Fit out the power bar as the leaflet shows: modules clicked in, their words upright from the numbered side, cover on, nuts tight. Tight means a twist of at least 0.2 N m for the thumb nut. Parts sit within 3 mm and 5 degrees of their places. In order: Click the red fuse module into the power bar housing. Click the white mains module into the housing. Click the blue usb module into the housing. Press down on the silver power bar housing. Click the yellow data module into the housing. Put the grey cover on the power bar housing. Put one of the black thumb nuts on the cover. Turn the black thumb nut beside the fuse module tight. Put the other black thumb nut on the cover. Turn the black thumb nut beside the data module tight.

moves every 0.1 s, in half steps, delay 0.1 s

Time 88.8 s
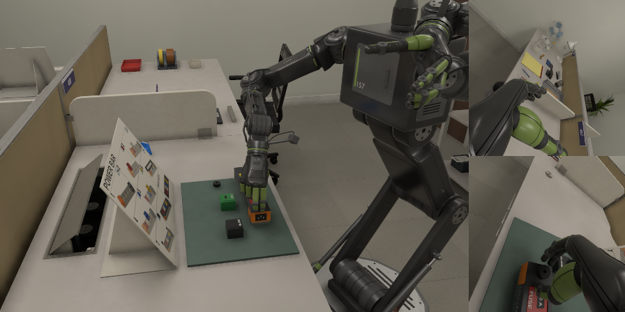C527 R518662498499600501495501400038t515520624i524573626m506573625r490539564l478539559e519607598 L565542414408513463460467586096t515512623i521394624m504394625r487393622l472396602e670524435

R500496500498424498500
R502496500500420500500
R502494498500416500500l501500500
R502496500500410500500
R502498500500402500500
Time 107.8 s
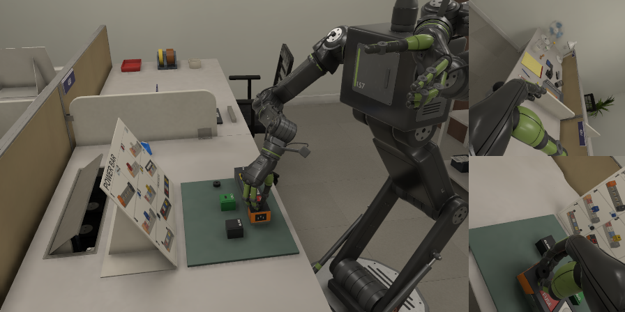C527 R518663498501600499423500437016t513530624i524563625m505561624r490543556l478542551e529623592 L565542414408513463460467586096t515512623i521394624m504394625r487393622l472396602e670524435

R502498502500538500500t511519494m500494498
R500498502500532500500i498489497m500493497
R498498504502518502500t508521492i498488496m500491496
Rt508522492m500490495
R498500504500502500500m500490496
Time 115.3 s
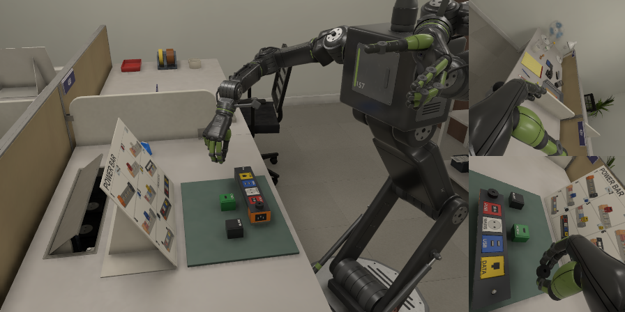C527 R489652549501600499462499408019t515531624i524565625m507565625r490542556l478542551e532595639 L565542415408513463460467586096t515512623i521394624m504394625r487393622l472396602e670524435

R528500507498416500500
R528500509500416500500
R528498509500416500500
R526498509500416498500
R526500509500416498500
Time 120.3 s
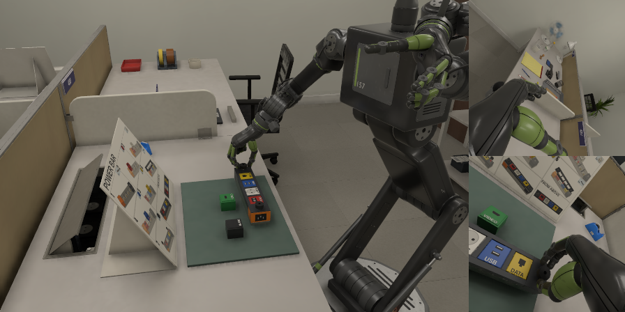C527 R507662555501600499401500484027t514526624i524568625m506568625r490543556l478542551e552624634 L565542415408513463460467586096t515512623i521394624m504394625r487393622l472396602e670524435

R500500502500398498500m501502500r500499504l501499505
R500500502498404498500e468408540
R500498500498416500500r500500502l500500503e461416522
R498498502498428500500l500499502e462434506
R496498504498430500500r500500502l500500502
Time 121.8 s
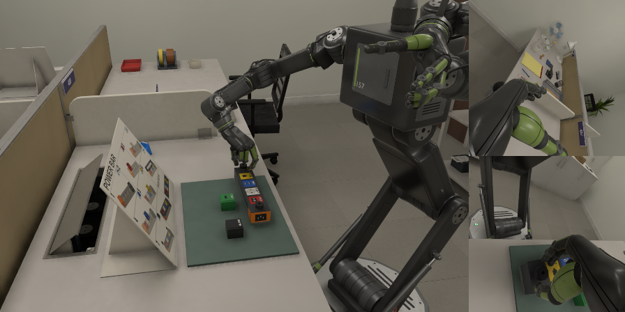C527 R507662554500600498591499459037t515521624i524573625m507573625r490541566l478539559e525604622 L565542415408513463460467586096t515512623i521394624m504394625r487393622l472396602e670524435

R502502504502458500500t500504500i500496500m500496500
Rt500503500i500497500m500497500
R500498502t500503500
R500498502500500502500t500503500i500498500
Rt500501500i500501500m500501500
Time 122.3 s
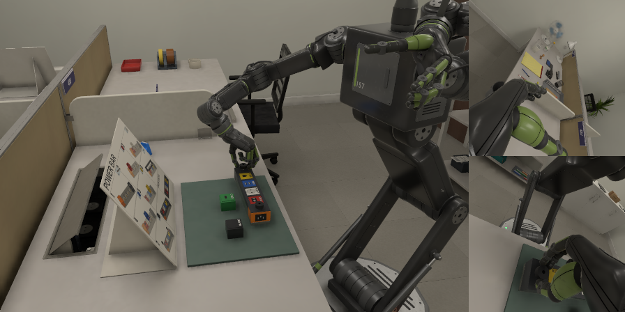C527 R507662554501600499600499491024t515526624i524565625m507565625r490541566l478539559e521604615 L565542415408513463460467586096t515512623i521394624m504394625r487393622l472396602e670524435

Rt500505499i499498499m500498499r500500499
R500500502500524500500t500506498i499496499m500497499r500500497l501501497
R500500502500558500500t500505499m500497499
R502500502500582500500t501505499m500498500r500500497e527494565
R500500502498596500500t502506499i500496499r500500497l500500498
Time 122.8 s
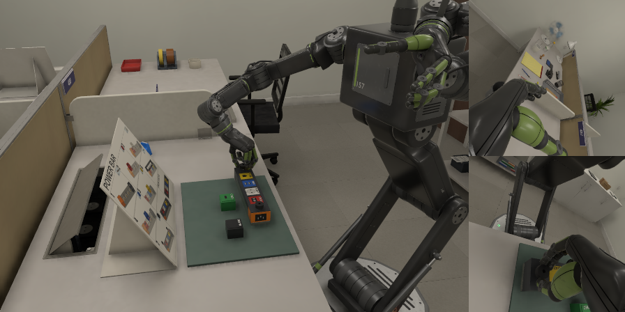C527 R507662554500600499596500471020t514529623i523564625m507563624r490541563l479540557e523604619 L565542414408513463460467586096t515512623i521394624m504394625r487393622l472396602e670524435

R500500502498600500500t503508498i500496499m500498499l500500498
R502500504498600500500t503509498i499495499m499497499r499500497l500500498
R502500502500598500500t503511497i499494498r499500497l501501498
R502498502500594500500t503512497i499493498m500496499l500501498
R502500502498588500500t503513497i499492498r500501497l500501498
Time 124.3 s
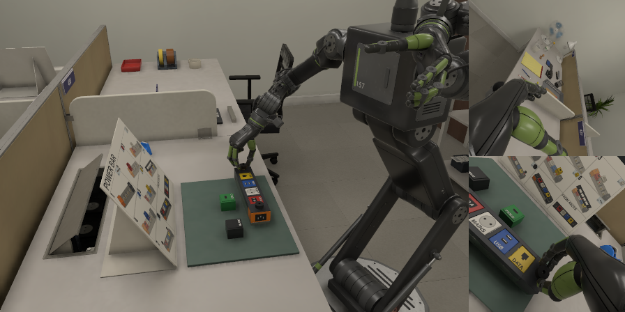C527 R507662556501600498405500468019t514528624i524563625m506561625r490543556l478542551e552620639 L565542415408513463460467586096t515512623i521394624m504394625r487393622l472396602e670524435

R502500498502550500500t503505499i499497499m500499500
R500500498502530500500t501501500i500499500m500499500
R500498498502508500500t500499500i500501500m500501500
R500496498500478500500t500497500i500503500m500504500
R500496498500448500500t500495500i500507500m500507500
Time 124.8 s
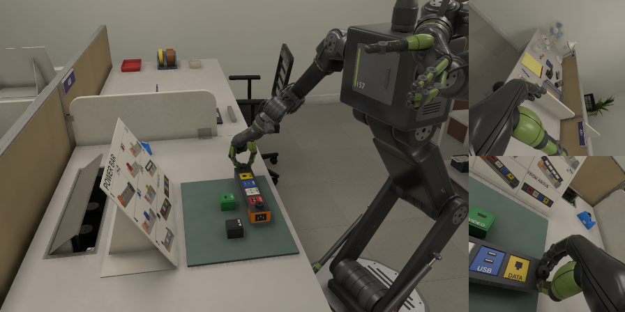C527 R507662556501600498400501507020t513527624i524564626m506562625r490543556l478542551e554630627 L565542415408513463460467586096t515512623i521394624m504394625r487393622l472396602e670524435

R500496498500422500500t501491500i500510500m500512500r500500503l500498504
R500498500500406500500t501494500i500507500m500509500r500498506l500499503
R500498502500400500500t501497500m500505500r500496505l501498506
R500498502500400500500r500498505e464402548
R500498500498412500500r500500503l501499504e457408528
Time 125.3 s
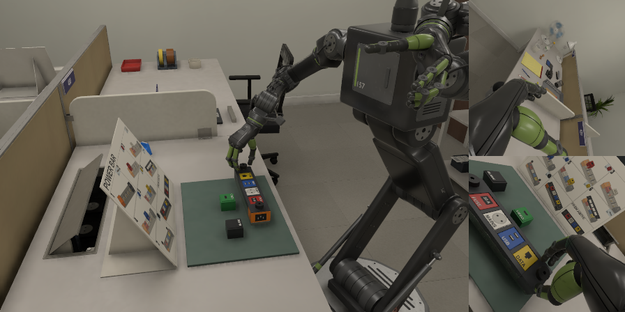C527 R507662555501600499421500438039t514520624i524573626m506574625r490541561l478540555e550612644 L565542415408513463460467586096t515512623i521394624m504394625r487393622l472396602e670524435

R498498500498424500500r500501503l500500502e459424512
R498498502498430500500r500500502l500500502
R498498502500430500500
R500500502500428500500r500499501
R500498500498420500500
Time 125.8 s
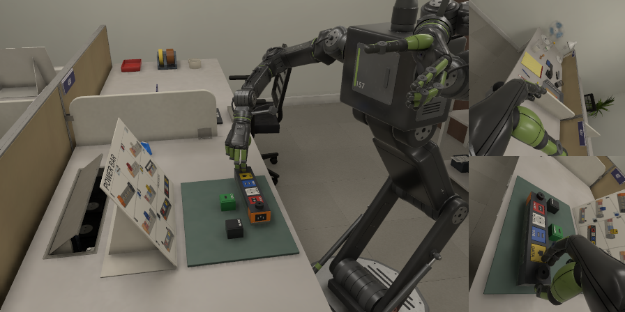C527 R507662555500600500484500401039t515520624i524573626m506574625r490540565l479539560e540597646 L565542415408513463460467586096t515512623i521394624m504394625r487393622l472396602e670524435

R502498498500410500500
R502498496500400500500
R502498498500398500500
R502498500500398500500
R502498500502398500500e452504420
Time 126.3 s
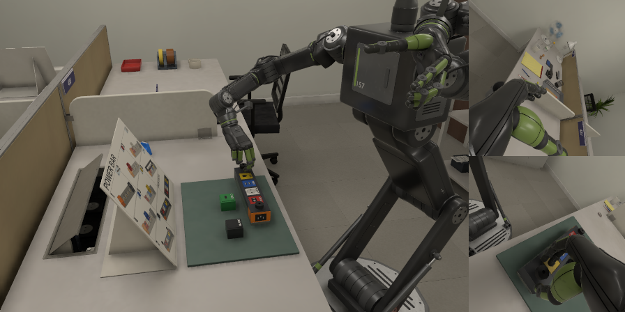C527 R507662555500600499565499424039t515520624i524573626m506574625r490540566l479539560e531604632 L565542415408513463460467586096t515512623i521394624m504394625r487393622l472396602e670524435

R502500500502406500500t500510500i500494499m500490500
R502500502502424502500
R502502502502450502500t500504500i500494500m500496500e482494463
R500500502502476500500t500503500i500496500m500497500
R502500502t500498500i500496500
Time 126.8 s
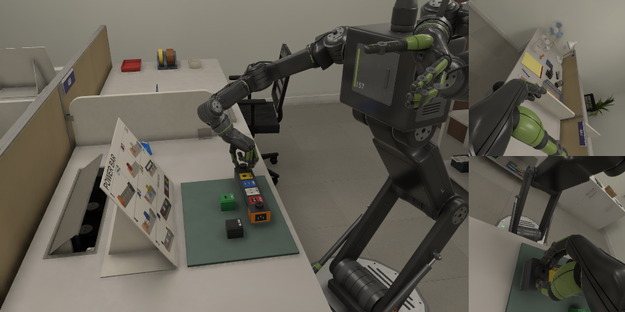C527 R507662554500600498599500489024t515527624i524568625m506565625r490540566l479539560e522604616 L565542415408513463460467586096t515512623i521394624m504394625r487393622l472396602e670524435

Rt501503500i500500499m500498500
Rt501509498i500497499m500496499r500501498l500500498
R500498502t502516496i499495499m500494498r500500497
Rt501514496l501500497
R502498504r500500497
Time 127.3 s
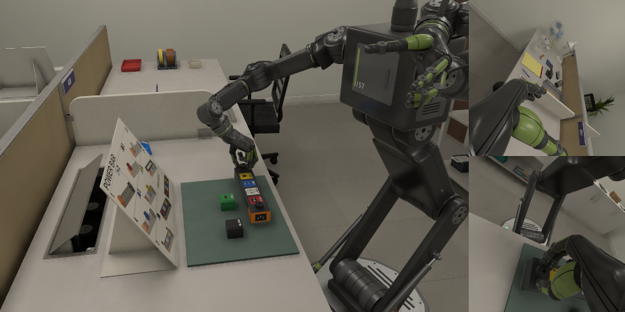C527 R507662554500600499600500492019t515530624i524565625m506562625r490540564l479539558e521604614 L565542415408513463460467586096t515512623i521394624m504394625r487393622l472396602e670524435

Rt502513496i499493498m500494498r500500497l501501497
Rt503514496
Rr500500497l500500498
Rt503513496l500500498
R502498502500504502500t502512497i499495499m500496498r500501497l500500498
R502498504500532502500t502511498l500501498
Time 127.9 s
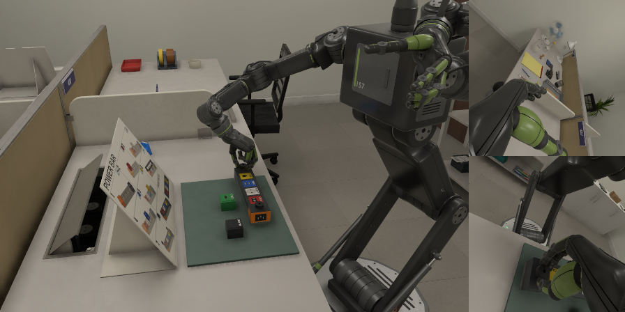C527 R507662555500600499600500492018t514530624i523564625m506562625r491540559l479540554e521604615 L565542415408513463460467586096t515512623i521394624m504394625r487393622l472396602e670524435

R502498504500564500500t502510498l500501498
R502500504500586500500i500496499m500497499r499501498
R502500502500598500500t503508498i500497499m500498499l500501499
R502498502498602500500t503506499i500499500m500499500r499502499
R502500504498602500500t504504499m500499500r500501501l500500501e544474578
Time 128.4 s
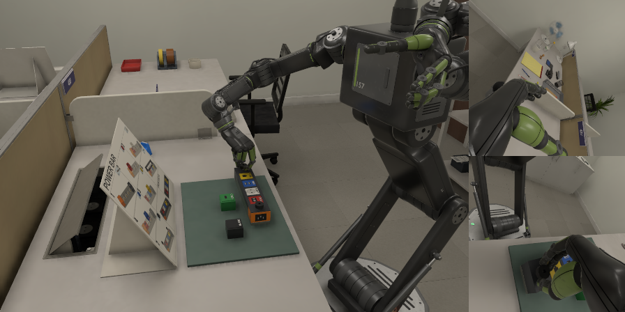C527 R507662555500600500577500437018t513529624i524564625m506562625r490541556l479541552e528603628 L565542415408513463460467586096t515512623i521394624m504394625r487393622l472396602e670524435

R502500502498598500500m500499500r500500502l500499502
R502500502498594500500t503502500i500499500m500499500r500499503l501499503
R504500502500588500500r500499503l501499503
R504500502500582500500t502504499i500498499
R502498500498578500500e531510523
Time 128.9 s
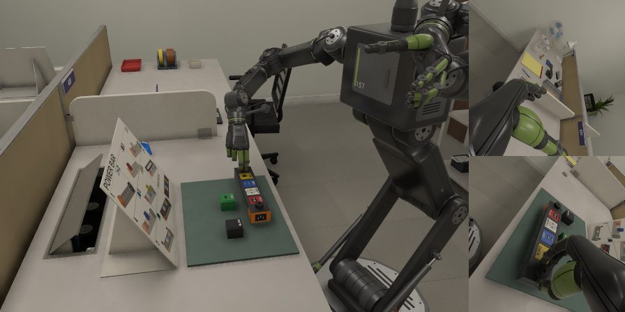C527 R507663555500600500498500400020t515529625i524565625m506563625r490541559l479540554e538596644 L565542415408513463460467586096t515512623i521394624m504394625r487393622l472396602e670524435

R502498498498578500500t501503499i500499499r500500501e541544512
R502498498498580502500t501504499m500497499e548570500
R502498500500586502500t501508498i499497499m500495498e547584484
R500498500500596500500t502513496i499495499m500493497r500501498l500501498
R500498500500598502500t502514496i499493499m500492497
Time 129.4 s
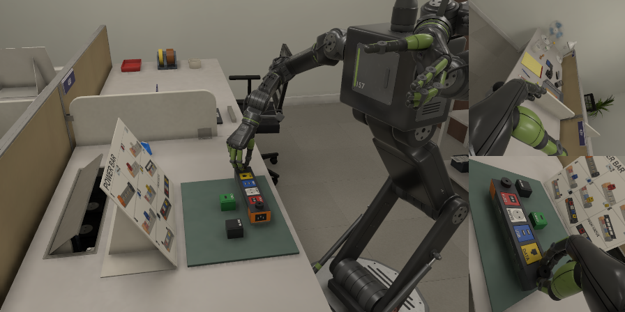C527 R507663555501600499430500429020t515529624i524565625m506564625r490541561l479540555e549609646 L565542415408513463460467586096t515512623i521394624m504394625r487393622l472396602e670524435

R500496500500592502500t502514496r500501497
R500496500502578500500r500501497l500501498
R500496500502562500500t502512497i499495498m499494498
R500496500502542502500t501506499i499497499m500497499r500500499l500500499
R500498500500522502500t500501500i500501500m501500500r500499502l500499501
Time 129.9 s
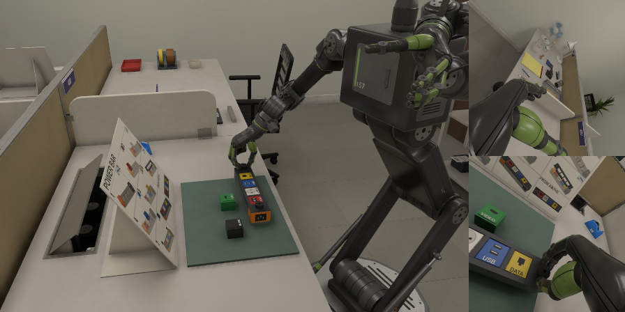C527 R507663556501600498400501498018t515530624i524564625m506563625r490543557l478542552e555629629 L565542415408513463460467586096t515512623i521394624m504394625r487393622l472396602e670524435

R500496502500496500500t500498500i500502500m500502500
R500494502500466500500t500496500i500505501m500504500
R498494500500438500500t500492499i500509500m500510499r500500502l500500502e485444563
R498496500500416500500t500491500i500507500m500509500r500499504l500500503
R500498500500402500500t500495500m500506500r500499505l500500503
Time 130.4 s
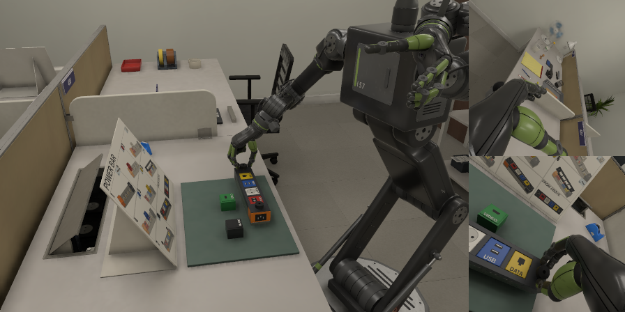C527 R507662555501600499402500482028t515525624i524569626m506568625r490542559l478541553e554626634 L565542415408513463460467586096t515512623i521394624m504394625r487393622l472396602e670524435

R502500500498398498500r500499505
R502498500498402498500r500500502l500500502e460404542
R500496500498416500500r500500502e455412522
R498496502498426500500e460432506
R498498502498428500500l501499502
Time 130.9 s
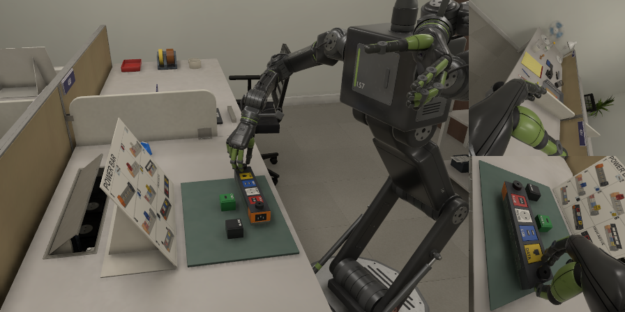C527 R507662555501600500452500412038t515520624i524573625m506574625r490541565l478541557e544601647 L565542415408513463460467586096t515512623i521394624m504394625r487393622l472396602e670524435

R498498502498428500500e473486483
R500498500498426498500
R500498498498416500500
R502498498500404500500
R502498498500400500500
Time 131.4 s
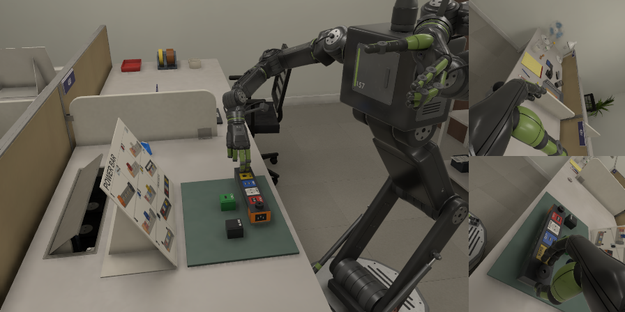C527 R507662555500600499522499402038t515520624i524573625m506574625r490540566l479540559e536599641 L565542415408513463460467586096t515512623i521394624m504394625r487393622l472396602e670524435

R502498498500398500500
R502498500502398500500
R502498500502400500500t500505500i500496500m500495500
R502500502502414500500i500495500
R502502502502436500500m500495500e475496449
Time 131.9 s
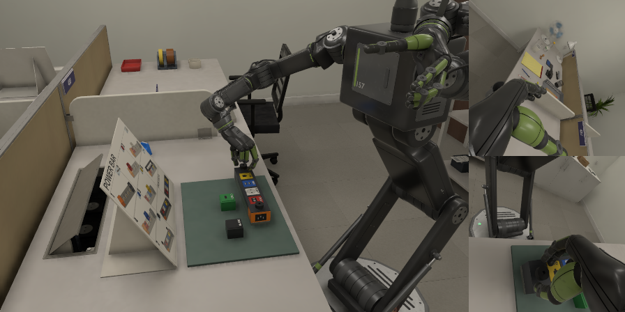C527 R507662555500600498592499462036t515521624i524572625m506573625r490540566l479540559e525605622 L565542415408513463460467586096t515512623i521394624m504394625r487393622l472396602e670524435

R500502502502464502500t500504500i500495500m500495500
R500500502t500504500i500495500m500495500
Rt500504500
Rt500502500i500499500m500499500
R502498502500504500500t501506498i499498499m500498499r500500499l500500499
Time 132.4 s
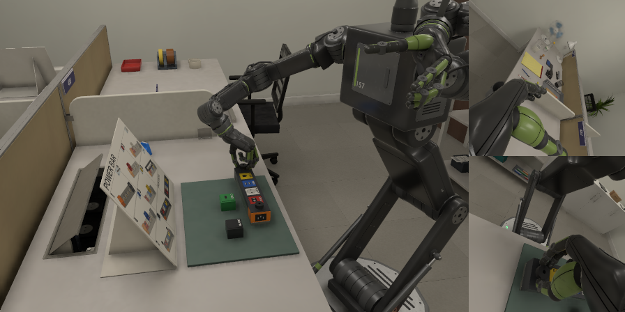C527 R507662555500600499600500492022t515527624i524565625m506564625r490540566l479540559e522604615 L565542415408513463460467586096t515512623i521394624m504394625r487393622l472396602e670524435

R502500502500530500500t501512497i499495499m500495498r500500497l500500497
R502500502500564500500t501515495i499494498m500494497
R502498502500586500500t502515496i499493498m500494498r500500497l501501497
R502498502500596500500i499493498r500500497l501501498
R502498502498602500500l501501498
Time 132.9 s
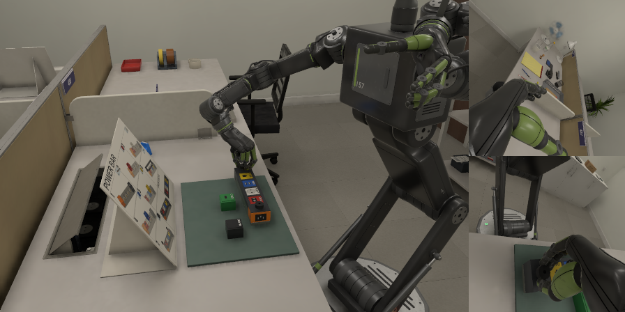C527 R507663555500600500588500452018t514529624i524563625m507563624r490540563l479540556e526605624 L565542415408513463460467586096t515512623i521394624m504394625r487393622l472396602e670524435

R500498502498602500500m499494498r500500497l500500498e544474578
R500498502500598500500r500500497l500500498
R502500502500596502500
R502500502498590502500t503512497r500501497l500501498
R502498502498582500500i499494498m500495498e532492532
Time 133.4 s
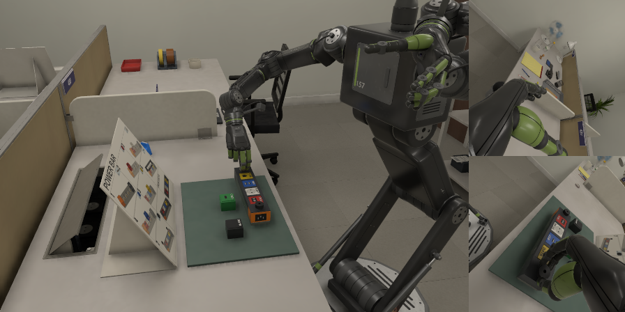C527 R507663555500600500513500401018t514530624i524564625m506563625r491540559l479541553e537598642 L565542415408513463460467586096t515512623i521394624m504394625r487393622l472396602e670524435

R502500500498578500500t503511497e537522520
R502500498500580500500r499501499l500501499e544554508
R502498500500584500500e550574496
R502498500500592502500t503512497r499501499
R502498500500600502500t503513496i499493498m500494498r500502499
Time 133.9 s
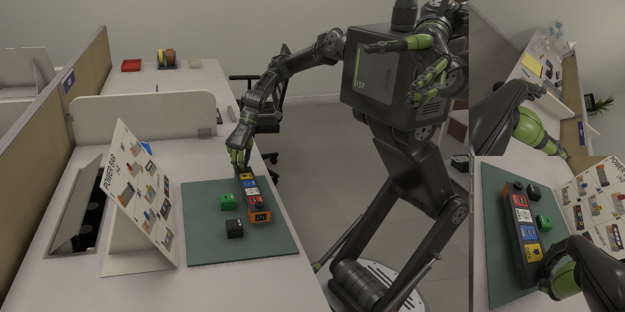C527 R507663555502600499441500420018t514530624i524563625m506563624r490542556l478542551e548607646 L565542415408513463460467586096t515512623i521394624m504394625r487393622l472396602e670524435

R500498500500598502500t503514496
R500498500502588502500
R500498500502574500500
R500498500502558500500t502512497i498494498m500495498
R500498500502538502500t501505499i499497499m500498499
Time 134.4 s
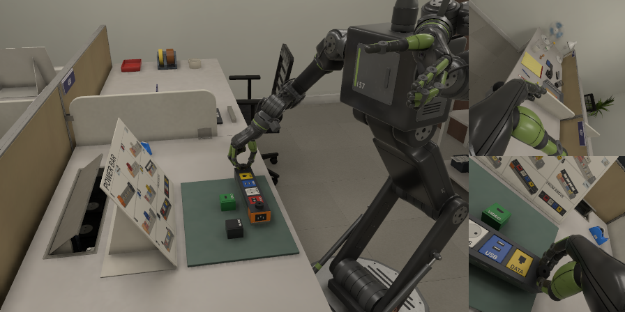C527 R507663556501600498401501490018t515530624i524564625m506563625r490543556l478542551e556629631 L565542415408513463460467586096t515512623i521394624m504394625r487393622l472396602e670524435

R500498500502518502500t500499500i500501500m500501500
R500496500500490500500t500498500i501503500m500503500
R500494500500462500500t500496500i501504500m500504500
R498494502500434500500t500492500i500508500m500509500r500499502l500499501
R500498502500410500500t500493500r500498506l501498505
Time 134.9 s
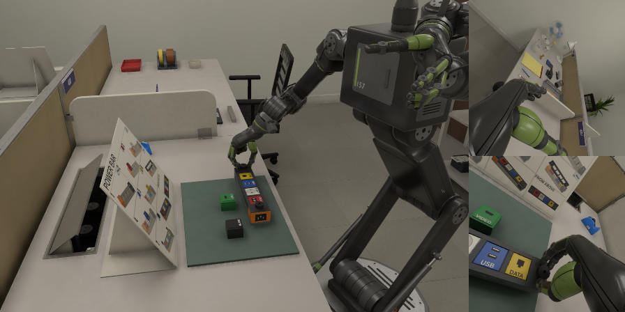C527 R507662555501600499400500494024t515527624i524566625m506565625r490543556l478542551e556630629 L565542415408513463460467586096t515512623i521394624m504394625r487393622l472396602e670524435

R502498500498400500500r500498504l501497505
R502498500498398498500r500497504l500499504
R500498500498404498500r500498504l500500503e456406538
R498498500498414500500l500500503e451414518
R498498502498422500500l500500502e452430500
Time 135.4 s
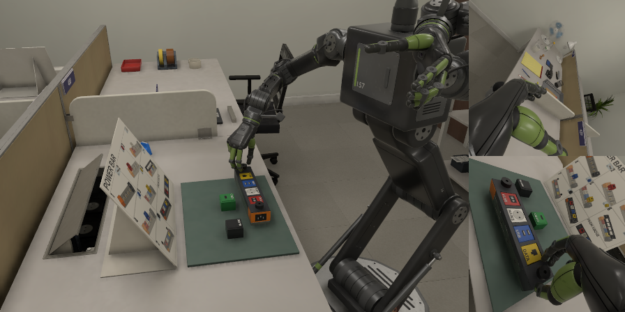C527 R508662555501600500443501418038t515520624i524573625m506573625r490540562l478540556e547607646 L565542415408513463460467586096t515512623i521394624m504394625r487393622l472396602e670524435

R498498502498424500500r500500502
R498498502498424500500l500500501
R500498498498420498500
R502498498500410500500r500501501
R502498498500400500500l501499501
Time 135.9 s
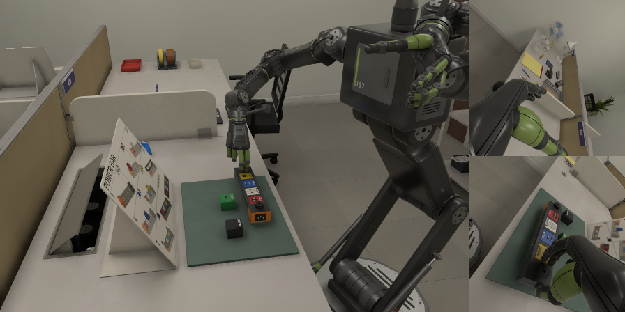C527 R507662555500600499513499401038t515520624i524573625m506573625r490539565l478540559e538599643 L565542415408513463460467586096t515512623i521394624m504394625r487393622l472396602e670524435

R502498498500398500500e452520428
R502498498500398500500
R502498500502398500500
R502498502502406500500t500510500i500491500m500491500
R500500502502424500500t500504500i499499500m500499500l500500499
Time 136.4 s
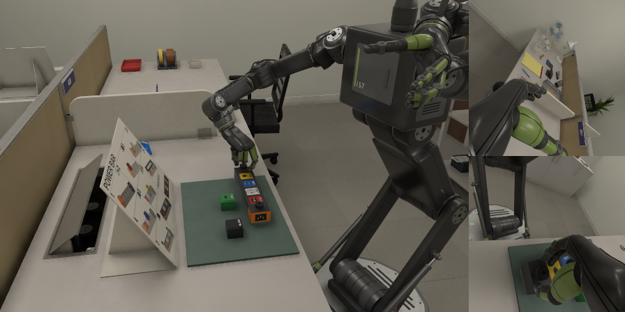C527 R507662555500600498588499453038t515520624i524573625m506573625r490540566l479539560e526605623 L565542415408513463460467586096t515512623i521394624m504394625r487393622l472396602e670524435

R500502502502450502500t500502500i500498500m500498500
R502502502502478502500t500503500i500496500m500496500
Ri500496500m500496500
R500498502i500496500m500496500l500500501
Rt500501500i499500500m501500500
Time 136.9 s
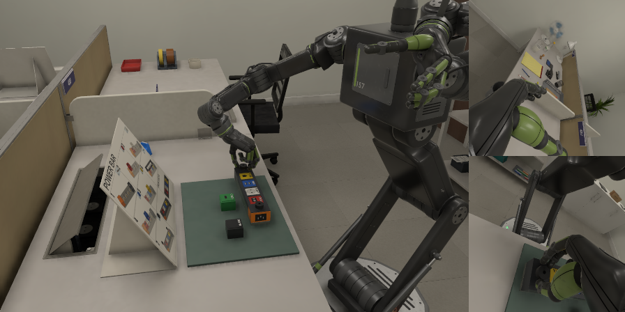C527 R507663555500600499600500492024t515527624i524566625m506566625r490540566l479539559e522606615 L565542415408513463460467586096t515512623i521394624m504394625r487393622l472396602e670524435

Rt501507498i499498499m500498499r500500499l500500499
R502498500500516500500t501512497i499495499m500495498r500500497l501500497
R502498500500548500500t502514496i500494499m499494498
R502498502500576500500t501514496i500493498m500495498r500500497l501501497e523496557
R502498502498592500500t502514496i499493498m500495499r500500497
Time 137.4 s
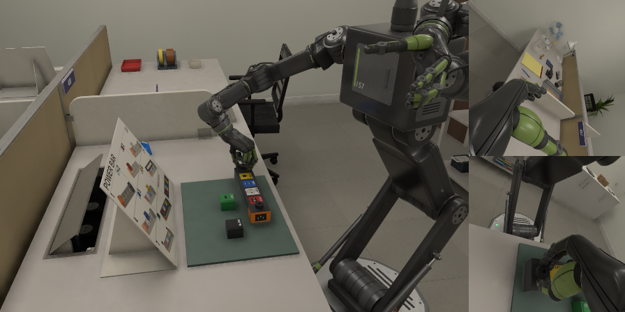C527 R507663555500600500595500468019t514530624i524564625m506563624r490540563l479539557e524606618 L565542415408513463460467586096t515512623i521394624m504394625r487393622l472396602e670524435

R502498502498600500500t503514496l500500498
R502498502498600500500r500500497l500500498
R502498502498600500500l500500498
R502498500500596500500t505514496r500500497l500501498
R502498500500592500500
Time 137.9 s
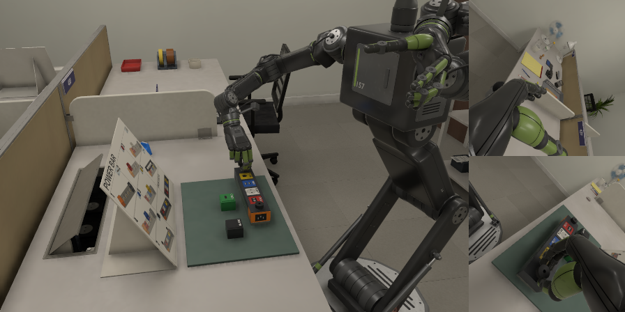C527 R507663555501600500531500405018t513530624i524564625m506562624r491540560l479540554e535602638 L565542415408513463460467586096t515512623i521394624m504394625r487393622l472396602e670524435

R502498500498586502500
R504498500498580502500r499501498l500501498e533500528
R504498498498580500500e545538514
R504498498500582500500e552570499
R504498498500588500500r500502499l500501499
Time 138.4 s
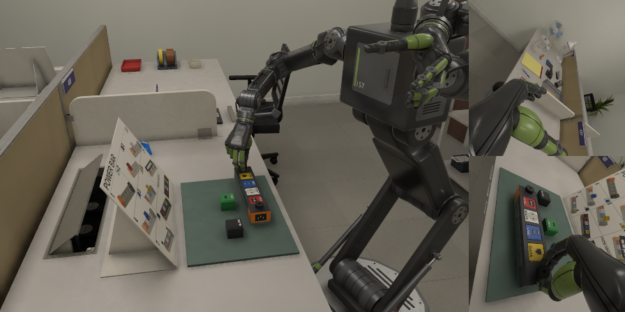C527 R507663555501600499454500411018t514530624i523564625m506562624r490541557l478541551e544602647 L565542415408513463460467586096t515512623i521394624m504394625r487393622l472396602e670524435

R502498498500596502500e544588466
R502496498500598502500
R502496498500592502500
R500498498500582500500
R500496498500566500500
